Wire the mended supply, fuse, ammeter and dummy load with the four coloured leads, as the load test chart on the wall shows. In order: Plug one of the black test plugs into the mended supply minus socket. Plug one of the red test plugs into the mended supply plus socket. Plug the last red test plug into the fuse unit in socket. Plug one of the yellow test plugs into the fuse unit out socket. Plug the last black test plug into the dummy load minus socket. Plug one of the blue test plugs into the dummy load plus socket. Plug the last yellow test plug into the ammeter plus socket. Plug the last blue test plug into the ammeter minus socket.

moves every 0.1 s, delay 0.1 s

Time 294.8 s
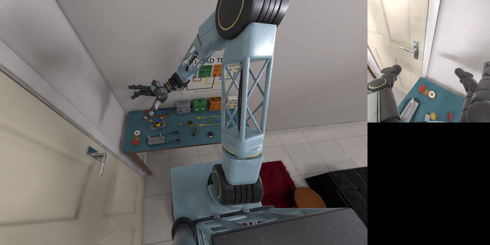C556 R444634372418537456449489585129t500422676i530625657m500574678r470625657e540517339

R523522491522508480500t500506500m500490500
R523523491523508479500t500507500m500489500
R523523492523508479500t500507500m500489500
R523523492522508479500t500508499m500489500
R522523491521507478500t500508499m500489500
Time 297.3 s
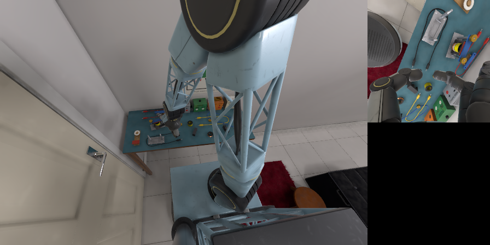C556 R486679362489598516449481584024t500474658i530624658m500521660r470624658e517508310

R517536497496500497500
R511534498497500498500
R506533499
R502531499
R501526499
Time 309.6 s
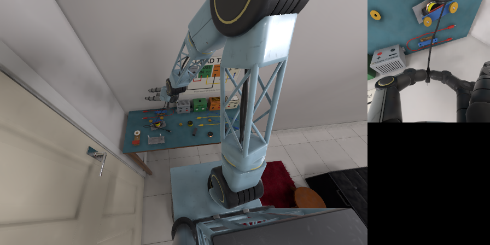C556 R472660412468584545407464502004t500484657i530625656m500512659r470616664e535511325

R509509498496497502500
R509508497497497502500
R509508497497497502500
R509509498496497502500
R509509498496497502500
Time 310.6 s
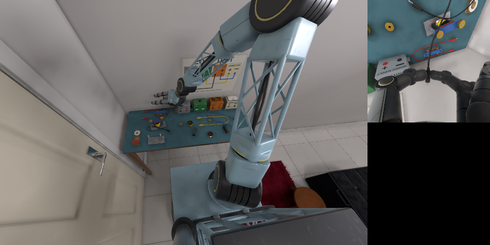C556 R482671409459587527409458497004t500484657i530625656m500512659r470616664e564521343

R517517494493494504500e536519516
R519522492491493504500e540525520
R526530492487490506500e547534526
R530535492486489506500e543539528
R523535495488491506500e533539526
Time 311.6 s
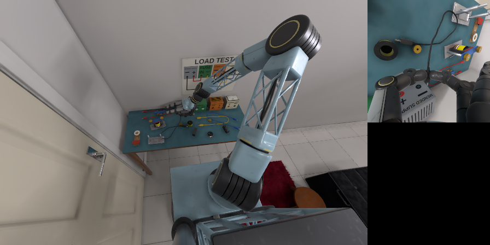C556 R497698406446584492417446491004t500484657i530625656m500512659r470616664e590552367

R501522508e497514512
R500515505e498509507
R501508502e499503503
Re499498499
hold
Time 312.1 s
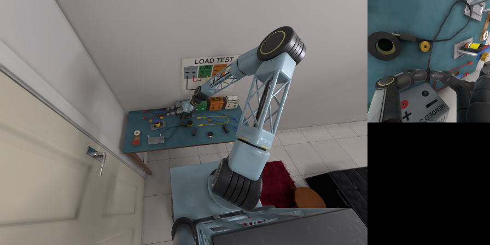C556 R497706409446584492416446491004t500484657i530625656m500512659r470616664e590557371

hold
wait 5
R501500500
R502500502500500501500
R502500504
R503500505
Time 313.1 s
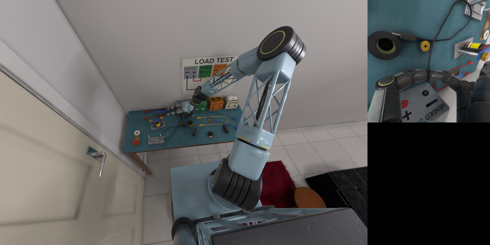C556 R497706409446584493417446491004t500484657i530625656m500512659r470616664e591558371

R502500505500499500500
R502500505
R502500505
R502500505
R502500505
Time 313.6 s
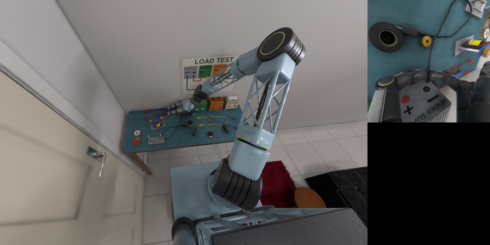C556 R497706412446584492417446490004t500484657i530625656m500512659r470616664e590558371

R501501505
R501501504
R500500503
R500500502
R500500502
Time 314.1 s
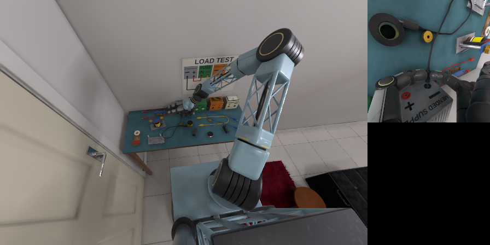C556 R497706414446584492417446490004t500484657i530625656m500512659r470616664e590559372

R501501502
R501500503
R501500503
R500500504
R501500504
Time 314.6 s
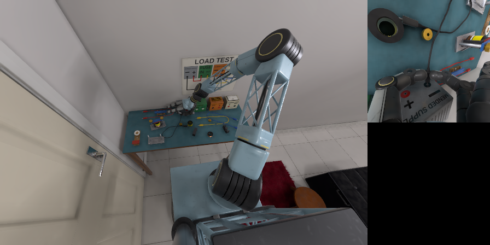C556 R497706416446584492417446490004t500484657i530625656m500512660r470616664e590560372

R501500504
R501500504
R500500504
R500500504
R500500505
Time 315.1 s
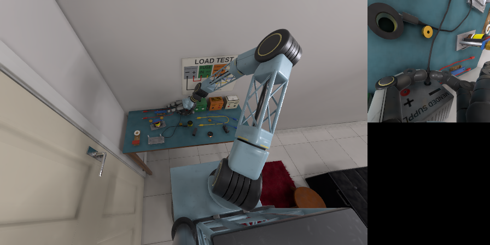C556 R497706417446584492417446490004t500484657i530625656m500512660r470616664e589560373

R501501500
R501500499
hold
hold
hold
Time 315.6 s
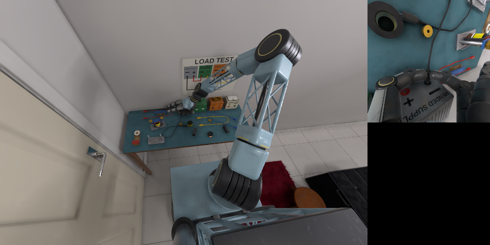C556 R497706417446584492417446490004t500484657i530625656m500512660r470616664e589560373

hold
Rt500510494m500483489r500505495
R501500499t500503498i500501499m500494497r500502499
Rt500499500i500501500m500500501r500499501
Rm500501500
Rt500499500r500498502
Rt500499500i500499501m500501499
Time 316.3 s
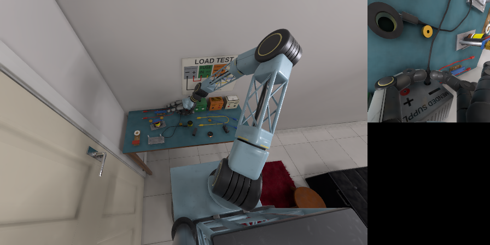C556 R497706417446584492417446490007t500483657i530625656m500513660r470617664e589560372

Rt500498500i500498503m500502499
Rt500497500
Rt500498500i500501500
Rt500500501i500501499m500502500r500504497
R501501499r500506495
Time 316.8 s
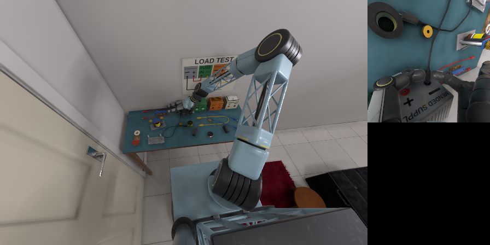C556 R497706417446584492417446490012t500480657i530624658m500515659r470616665e589560372

R500504497m500501501
R499508496r500505496
R499507496r500505496
hold
hold
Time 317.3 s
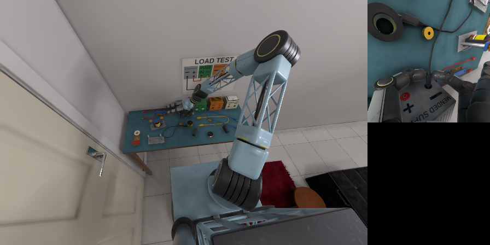C556 R497708416446584492417446490012t500481658i530625657m500517660r470623659e589561373

R501500500r500502498
hold
Rt500504500m500496500
Rt500505500m500495500
Rt500505500m500498500
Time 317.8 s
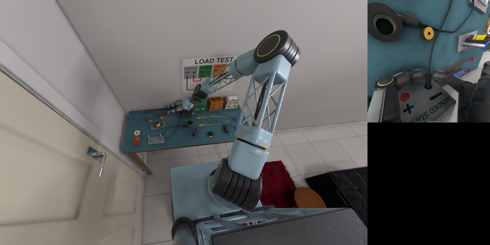C556 R497708416446584492417446490010t500482658i530625657m500515661r470622659e589561373

Rt500502498i500498501m500495497r500502498
Rt500507495i500495504m500485491r500499501
Rt500512491i500493506m500477484r500495504
Rt500514491i500492506m500476484r500492506
Rt500514492i500492506m500476485r500492506
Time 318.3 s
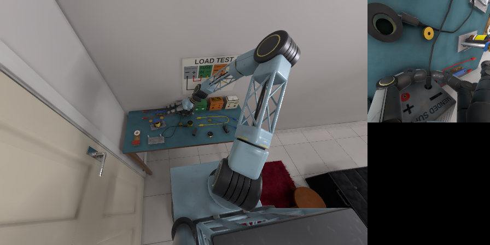C556 R497708416446584492417446490005t500485657i530619661m500513659r470618663e589561373

Ri500492506r500492506
Ri500492505r500492505
Ri500492505r500493504
Ri500492505r500495503
Ri500492505r500494503
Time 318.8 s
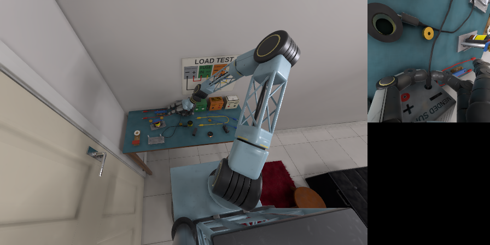C556 R497708416446584492417446490005t500485657i530607670m500513659r470606671e589561373

Ri500508495r500509494
Ri500514491r500514490
Ri500514490r500514490
Ri500513489r500513489
Ri500511491r500510492
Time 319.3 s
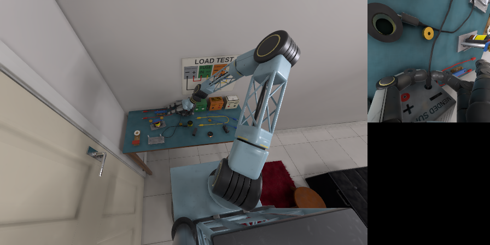C556 R497708416446584492417446490005t500485657i530616663m500513659r470617663e589561373

Ri500507495r500506495
Ri500504497r500503497
hold
hold
hold
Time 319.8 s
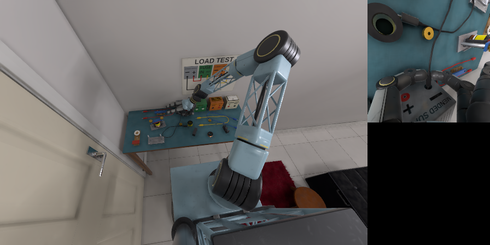C556 R497708416446584492417446490005t500485657i530626655m500513659r470626655e589561373

R501500501
R500500502
R500500503
R500500504500500501500
R501500505
R501500506
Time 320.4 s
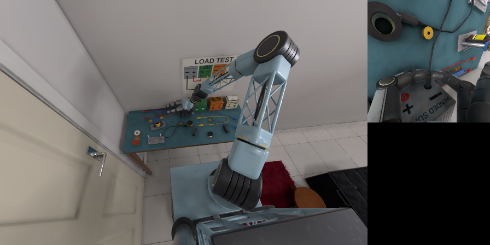C556 R496708416446583492417445490005t500485657i530626655m500513659r470626655e590562374

R500499506
R500499507
R500499507
R500500507
R500500506
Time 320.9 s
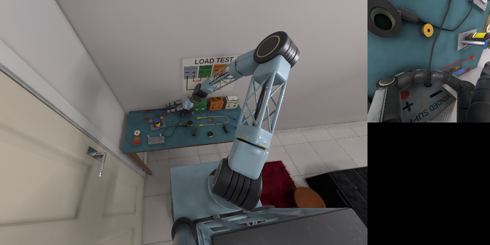C556 R496708417446583492417445491005t500485657i530626655m500513660r470626655e590562374

R500500507
R500500506
R500499504
hold
hold
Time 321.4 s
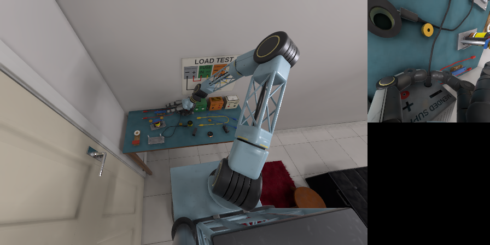C556 R496707417445583492417445491005t500485657i530626655m500513660r470626655e590562374

Rt500510494m500482489r500500501
Rt500504498m500493497
Rt500499500m500499500r500499500
Rm500501500r500501498
Rt500500499r500503497
Rt500500499m500501499r500504496
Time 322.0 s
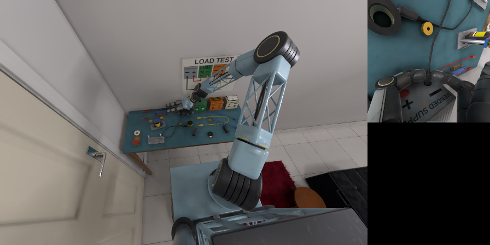C556 R496707418445583492417445491009t500482658i530626655m500515661r470623658e589562374

Rt500498499m500502499
R501501500t500494500i500499500m500506499r500503497
Rt500494500i500499501
Rm500504501r500502498
Rt500499501m500501501r500501499
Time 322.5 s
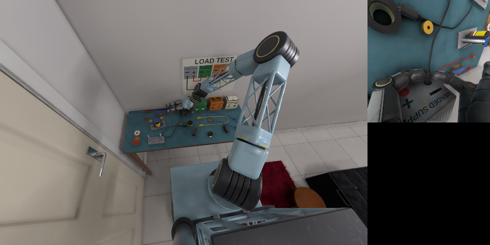C556 R496707418446584492417445490020t500477657i530626656m500520659r470626656e589562374

Ri500499501r500500499
R501500499i500499501r500500499
R504495497t500501500r500502498
R508489495
R510481492
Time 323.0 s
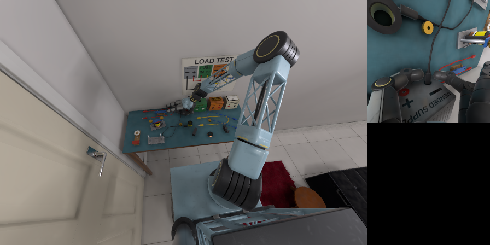C556 R497706418446584492417445490020t500477658i530625657m500520660r470622660e590560372

R508477490500499500500r500503497
R506475488501499499500
R505476488504497498500
R504478486509494494500
R504481485514491491500
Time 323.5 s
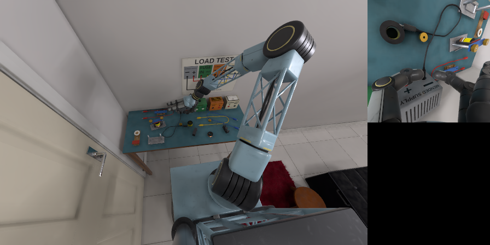C556 R500694413448585494416447486020t500477658i530625657m500520660r470622659e590547363

R502486485519488487500
R503492486523486485500
R502496488521487487500
R501497490516490490500
R503498493513492491500
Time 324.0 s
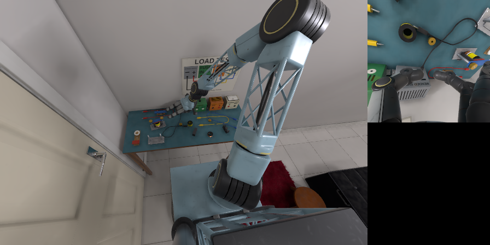C556 R502689407465593515414475455020t500477658i530625657m500520660r470622659e569528352

R502498493512492491500
R501499493512493492500
R502499494511494493500
R503499494510494493500
R502498494510494493500
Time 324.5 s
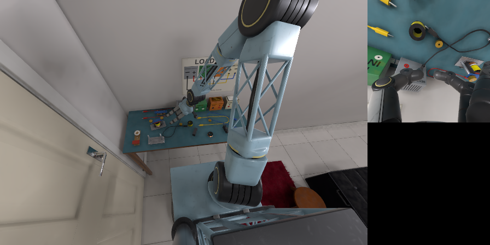C556 R502688404474592529419496442020t500477658i530625657m500520660r470622659e548520343

R501499494510494493500e461490482
R502500493509491492500e465492483
R505502489508484488500
R505504486504478487500
R503506487497479489500
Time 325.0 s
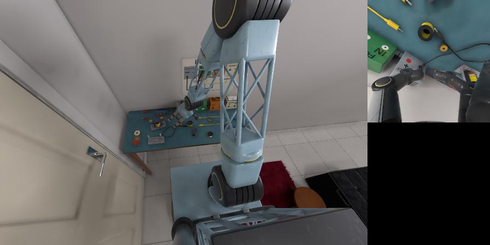C556 R503688401481590539433517427020t500477658i530625657m500520660r470622659e531517337

R504507491491482491500
R505507493487483492500
R504508492484481491500e535508518
R504510491481478490500e533514524
R502514490480477491500e528520530
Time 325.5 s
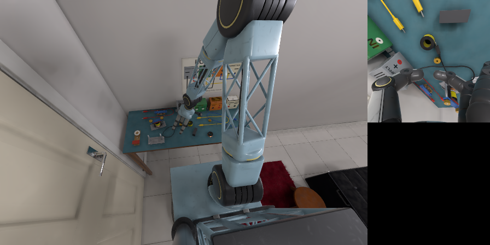C556 R505691396487598516464510407020t500477658i530625657m500520660r470622659e543521344

R502517490481478491500e519525533
R503523492485483493500
R502527495490489495500
R501525497495495497500
R501519499498498499500
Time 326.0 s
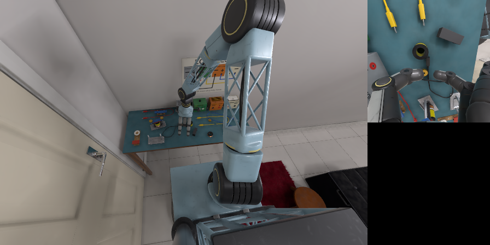C556 R506701391499599488493488401020t500477658i530625657m500520660r470622659e546533360

R501511499
hold
hold
hold
hold
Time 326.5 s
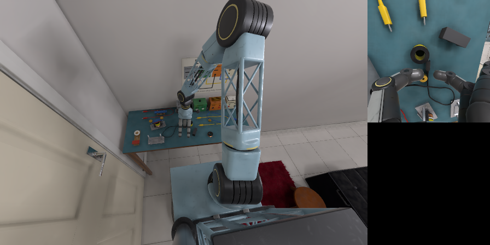C556 R506705391500599487494487401020t500477658i530625657m500520660r470622659e545535362

hold
R501502499
R501504499
R500506498
R500506498
R500506498
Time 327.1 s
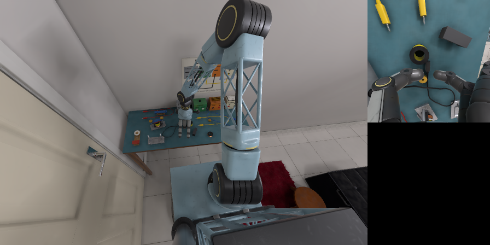C556 R506707391500599487494487401020t500477658i530625657m500520660r470622659e544536363

R501506499
R501506499
R501506499501499500500
R501506499
R501507499
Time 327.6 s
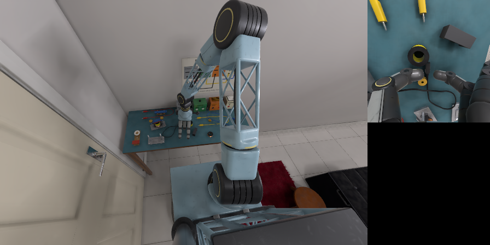C556 R506710391500599488495488401020t500477658i530625657m500520660r470622659e543538364

R501507499
R501506499
R500504499
R501504500
R501504500
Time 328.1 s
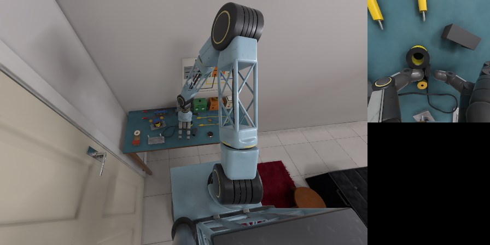C556 R506712390500599488495488401020t500477658i530625657m500520660r470622659e542540366

R501504499
R501505499
R501500499
hold
R501500499
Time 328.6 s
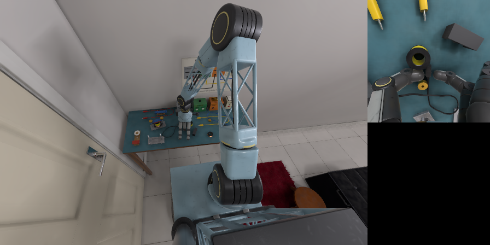C556 R506713391500599488495488401020t500477657i530625657m500520660r470622659e542540366

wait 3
R501502499t500501501m500498500r500503497
Rt500504500m500495500
R501502499m500495500
Rt500504501m500495500r500503497
R501502499t500503501m500495500
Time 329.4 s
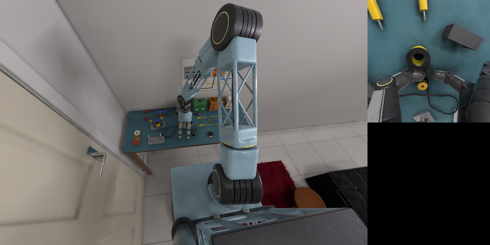C556 R506713391500599488495488401012t500481657i530625657m500516660r470621660e542540366

Rt500503501m500495500
Rt500500501m500500499
Rt500504497i500498502m500491494r500502498
Rt500509494i500495505m500482489r500499501
Rt500513491i500491508m500476485r500495504
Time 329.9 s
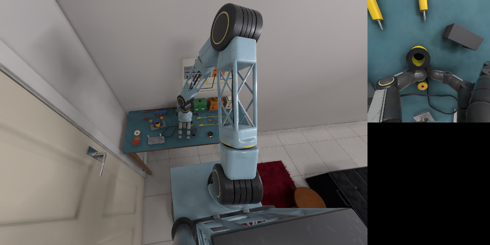C556 R506713391500599488495488401005t500483657i530624658m500512659r470620661e542540366

Rt500513492i500491507m500478486r500493505
R500498496t500514492i500492506m500477486r500492506
R499492491499501501500i500492506r500492505
R497488484499504501500i500492505r500492505
R496488477500510501500t500515491i500493505r500494504
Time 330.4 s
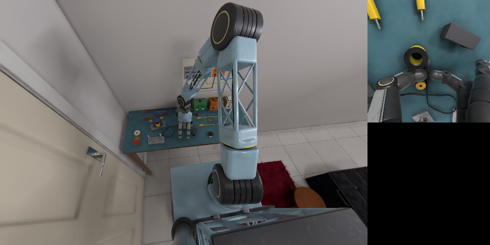C556 R506711388499599488494487401004t500484657i530611668m500511660r470609669e543538364

R494493471500515500500r500493504
R493496469500520500500i500496502
R492499470499521500500i500501499r500497502
R491501470499522500500i500502499r500497501
R488503470499521500500i500498501r500498501
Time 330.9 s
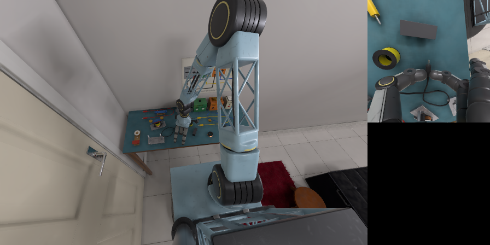C556 R502708374495599488465487407004t500484658i530605672m500511660r470602674e536532357

R486505471499520500500i500497502
R486505473500518500500i500499500r500498501
R488506474500517500500i500499500
R491507479500514500500
R494508487500509500500i500496502r500498500
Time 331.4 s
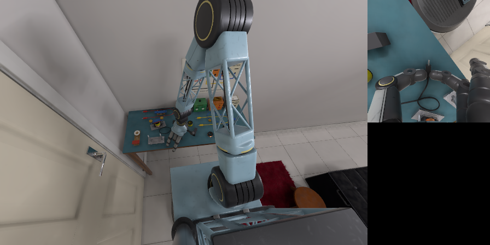C556 R495710361492599490436488424004t500484658i530603673m500511660r470598675e525531353

R498506494i500495502
R499503498i500495502r500498501
R501501499i500496502
Ri500496502
hold
